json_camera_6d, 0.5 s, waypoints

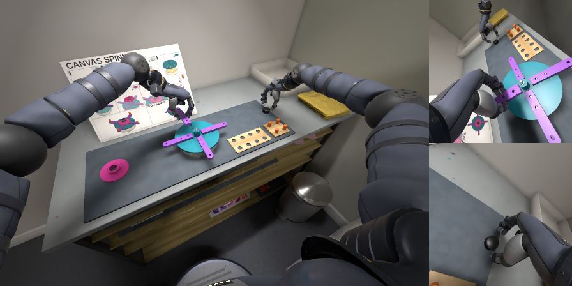R 266 -190 792, 0 68 74, -39 -68 62, 48, tips 15 15 124, 24 78 125, 7 78 125, -10 40 66, -22 39 60. L -120 -105 613, 0 68 73, -86 38 -35, 18, tips 15 -31 124, 24 -64 125, 6 -64 125, -10 -42 56, -22 -42 51. Base. Camera 1357, 0 -68 -74
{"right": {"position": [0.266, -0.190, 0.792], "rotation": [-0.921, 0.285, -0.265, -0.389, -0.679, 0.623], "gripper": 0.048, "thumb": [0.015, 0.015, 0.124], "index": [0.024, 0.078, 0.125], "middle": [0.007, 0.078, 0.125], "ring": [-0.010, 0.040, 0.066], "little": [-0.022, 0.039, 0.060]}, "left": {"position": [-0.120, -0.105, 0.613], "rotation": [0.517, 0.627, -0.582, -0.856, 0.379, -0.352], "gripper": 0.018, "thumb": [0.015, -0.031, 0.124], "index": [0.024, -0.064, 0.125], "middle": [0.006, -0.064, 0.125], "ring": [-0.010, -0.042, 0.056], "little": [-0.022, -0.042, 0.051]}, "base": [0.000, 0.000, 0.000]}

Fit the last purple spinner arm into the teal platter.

{"right": {"position": [0.266, -0.190, 0.791], "rotation": [-0.918, 0.295, -0.266, -0.397, -0.678, 0.619], "gripper": 0.048, "thumb": [0.015, 0.015, 0.124], "index": [0.024, 0.078, 0.125], "middle": [0.006, 0.079, 0.125], "ring": [-0.010, 0.040, 0.066], "little": [-0.021, 0.039, 0.060]}, "left": {"position": [-0.101, -0.097, 0.663], "rotation": [0.443, 0.662, -0.605, -0.896, 0.327, -0.299], "gripper": 0.003, "thumb": [0.016, -0.044, 0.121], "index": [0.023, -0.057, 0.123], "middle": [0.006, -0.058, 0.123], "ring": [-0.011, -0.042, 0.056], "little": [-0.022, -0.042, 0.051]}, "base": [-0.001, 0.000, 0.000]}
